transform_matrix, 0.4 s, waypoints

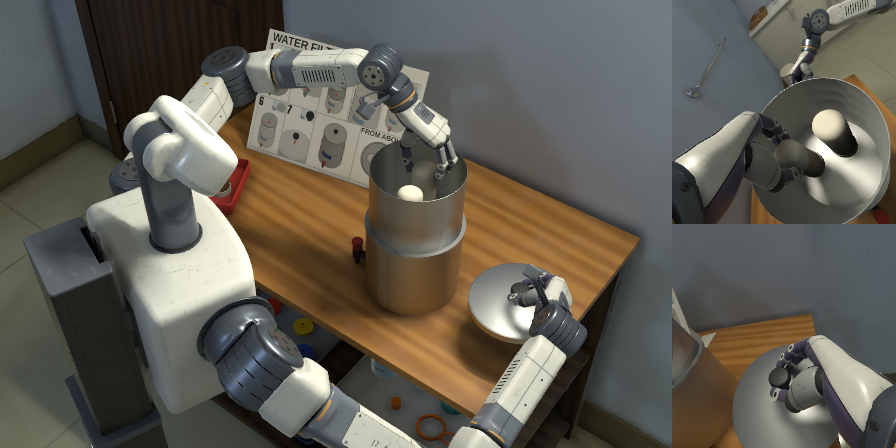R 637 -165 134, -9 76 -64, 99 12 0, 26, tips 16 26 125, 24 68 125, 6 66 125, -10 43 56, -22 41 51. L 586 93 279, 1 0 -100, -52 86 -1, 40, tips 21 -19 124, 24 -75 126, 5 -73 125, -10 -42 56, -22 -41 51. Camera -209 -939 1370, 36 63 -69, 86 -51 -2
right matrix: -0.076 0.993 -0.092 0.637 0.639 0.119 0.760 -0.165 0.765 0.000 -0.644 0.134; gripper: 0.026; thumb: 0.016 0.026 0.125; index: 0.024 0.068 0.125; middle: 0.006 0.066 0.125; ring: -0.010 0.043 0.056; little: -0.022 0.041 0.051
left matrix: -0.857 -0.516 0.007 0.586 -0.516 0.857 -0.003 0.093 -0.004 -0.007 -1.000 0.279; gripper: 0.040; thumb: 0.021 -0.019 0.124; index: 0.024 -0.075 0.126; middle: 0.005 -0.073 0.125; ring: -0.010 -0.042 0.056; little: -0.022 -0.041 0.051

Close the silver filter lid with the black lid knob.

right matrix: -0.076 0.993 -0.092 0.637 0.640 0.119 0.759 -0.164 0.765 -0.001 -0.644 0.140; gripper: 0.012; thumb: 0.018 0.049 0.118; index: 0.022 0.055 0.122; middle: 0.006 0.058 0.122; ring: -0.010 0.042 0.056; little: -0.022 0.042 0.050
left matrix: -0.861 -0.508 0.007 0.586 -0.508 0.861 -0.003 0.093 -0.004 -0.006 -1.000 0.278; gripper: 0.026; thumb: 0.015 -0.038 0.120; index: 0.023 -0.064 0.124; middle: 0.005 -0.064 0.123; ring: -0.011 -0.042 0.056; little: -0.022 -0.042 0.050
